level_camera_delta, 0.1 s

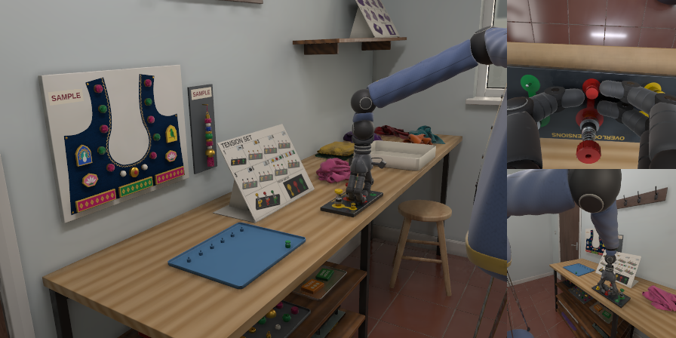R 377 558 1570, 0 100 0, -59 0 -80, 18, tips 0 -21 158, 15 20 159, -15 19 160. Camera 581, -1 26 96, 100 4 0

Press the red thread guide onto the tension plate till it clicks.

R500491500500500500499t500500500i500500500m500501500
